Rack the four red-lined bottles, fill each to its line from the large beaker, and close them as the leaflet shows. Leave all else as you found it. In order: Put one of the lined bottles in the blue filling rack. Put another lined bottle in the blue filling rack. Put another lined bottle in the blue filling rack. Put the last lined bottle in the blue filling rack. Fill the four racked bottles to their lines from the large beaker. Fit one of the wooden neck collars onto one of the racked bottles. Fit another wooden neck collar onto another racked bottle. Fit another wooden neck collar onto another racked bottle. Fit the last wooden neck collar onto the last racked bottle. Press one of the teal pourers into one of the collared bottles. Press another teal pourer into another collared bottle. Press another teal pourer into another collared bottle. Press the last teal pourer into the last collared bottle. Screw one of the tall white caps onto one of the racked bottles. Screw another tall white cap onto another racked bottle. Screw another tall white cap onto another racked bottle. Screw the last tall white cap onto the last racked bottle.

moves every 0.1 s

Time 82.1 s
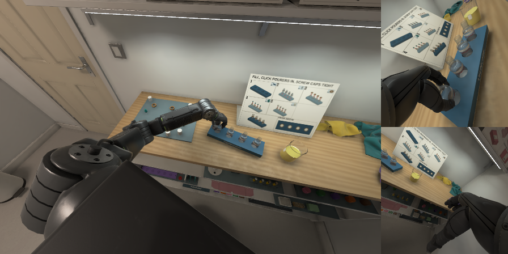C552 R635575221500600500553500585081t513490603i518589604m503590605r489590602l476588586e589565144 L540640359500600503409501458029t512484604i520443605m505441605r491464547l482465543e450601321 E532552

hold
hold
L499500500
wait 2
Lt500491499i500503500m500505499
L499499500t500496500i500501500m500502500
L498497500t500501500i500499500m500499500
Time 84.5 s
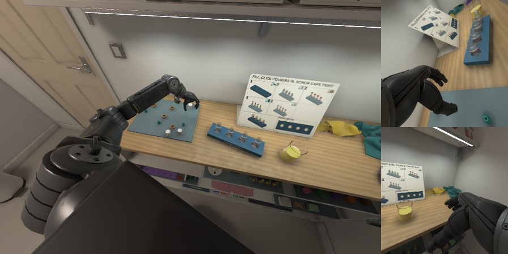C552 R629602259489580559588481543081t513490603i518589604m503590605r489590602l476588586e589586152 L499626385500600501406500466050t513492605i520429605m505429605r492466556l482467549e427586324 E532552

R490533542521515508500 L440503537500503500500
R490533543521515508500 L445503533500503500500
R490533543521515509500 L453502528
R490533544521516509500 L463501521500502500500
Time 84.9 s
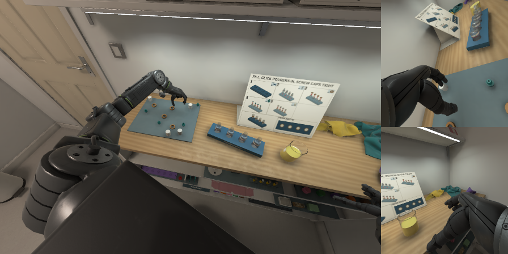C552 R627612272494565576595481524081t513490603i518589604m503590605r489590602l476588586e581606164 L482627396501600500405501469050t513492605i520429605m505429605r492466556l482467550e427584324 E532552

R490534544520516509500 L473501515
R490535543520516509500 L483500509
R490537542520516509500e438538563
R491539540520516509500e441528562
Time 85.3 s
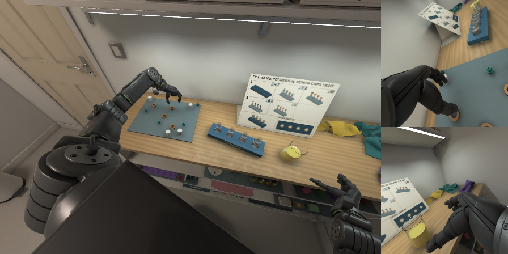C552 R625621285502547588599488504081t513490603i518589604m503590605r489590602l476588586e563623182 L475628400501600500405501470050t513492605i520429605m505429605r492466556l482467550e428582325 E532552

R492540537519515509500
R494538531517513508500
R496534526514511507500
R498526522510508505500e474503540
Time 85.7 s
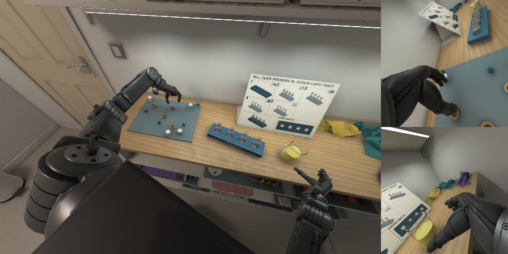C552 R623632296512530595599497489081t513490603i518589604m503590605r489590602l476588586e547628200 L475628400500600500405500470050t513492605i520429605m505429605r492466556l482467550e428582325 E532552

R500517520e490501529
R500509514 L501499498
hold
hold
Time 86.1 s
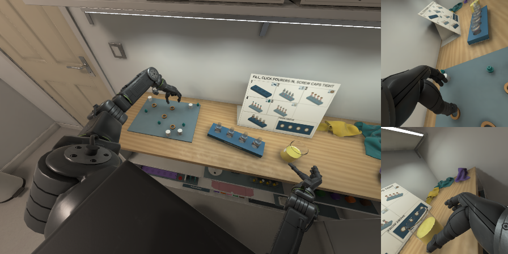C552 R624636301515526595599500485081t513490603i518589604m503590605r489590602l476588586e545628206 L475628400500600500405500470050t513492605i520429605m505429605r492466556l482467550e428582325 E532552

hold
hold
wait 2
R501499498 L501498498
R502499497 L502498498
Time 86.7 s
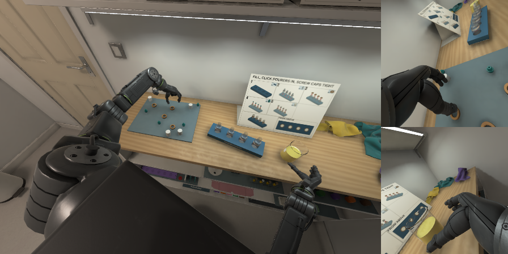C552 R624636302515526595599500484081t513490603i518589604m503590605r489590602l476588586e545628207 L475628400500600500405500470050t513492605i520429605m505429605r492466556l482467550e428582325 E532552

hold
hold
L501499498
R500500499
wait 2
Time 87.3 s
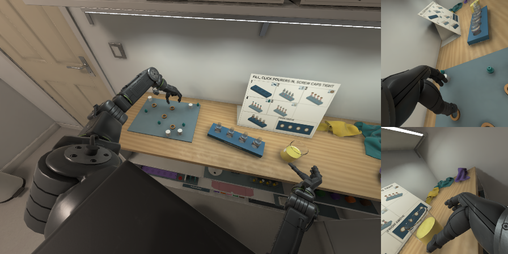C552 R624636301515526595599500484081t513490603i518589604m503590605r489590602l476588586e545628206 L475628400500600500405500470050t513492605i520429605m505429605r492466556l482467550e428582325 E532552

R502502508e505500508
R504505518e509499517
R506509533e513498530
R507512543e514496540
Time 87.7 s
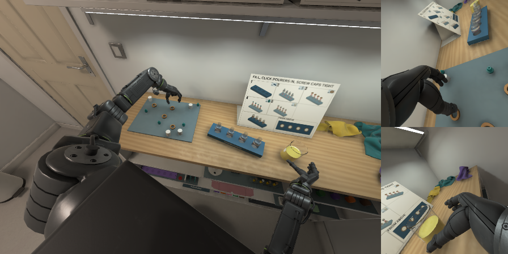C552 R625638308515526595599500484081t513490603i518589604m503590605r489590602l476588586e547628210 L475628400500600500405500470050t513492605i520429605m505429605r492466556l482467550e428582325 E532552

R507512545e514494543
R506510541e512493540
R504507531e509493532
R503505521e506495523
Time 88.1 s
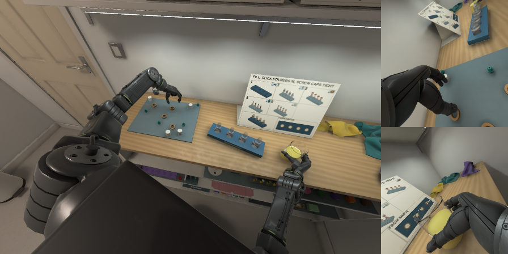C552 R627641320515526595599500484081t513490603i518589604m503590605r489590602l476588586e550626222 L475628400500600500405500470050t513492605i520429605m505429605r492466556l482467550e428582325 E532552

hold
R501501505
hold
hold
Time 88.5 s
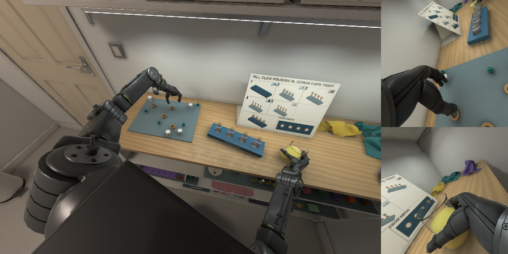C552 R627642322515526595599500484081t513490603i518589604m503590605r489590602l476588586e551625225 L475628400500600500405500470050t513492605i520429605m505429605r492466556l482467550e428582325 E532552

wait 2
Rt500505501i500495501m500495500r500495500l500497502
hold
Rt500504501i500494501m500495500r500495500l500497502
Rt500506500i500495500m500495500r500495500l500496502
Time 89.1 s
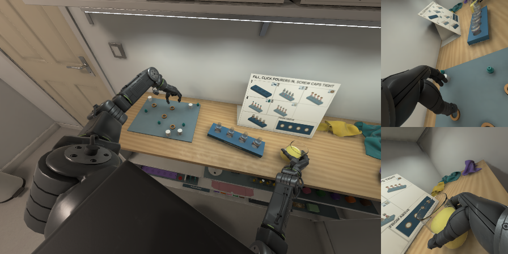C552 R627642322515526595599500484077t513494604i518584605m503585605r490585602l476585587e551625225 L475628400500600500405500470050t513492605i520429605m505429605r492466556l482467550e428582325 E532552

Ri500495500m500495500r500495500
Rt500505500i500501500m500495500r500495500l500497502
Rt500505500m500495500r500495500
Rt500506500m500499500r500495500l501497501
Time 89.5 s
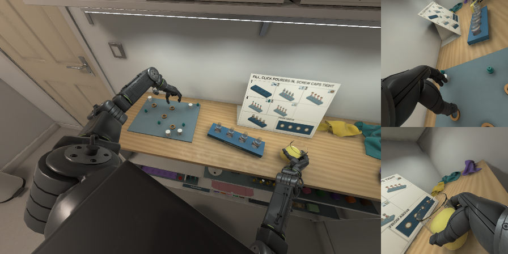C552 R627642322515526595599500484068t513500604i518583605m503580605r490579602l476580590e551625225 L475628400500600500405500470050t513492605i520429605m505429605r492466556l482467550e428582325 E532552

Rt500506500i500497500m500499500r500499500l500497501
Rt501521500i500488501m500494500r500497500
Rt502534496i499481501m500489500r500495500
Rt502539493i499481500m500488499r500493500l500501500
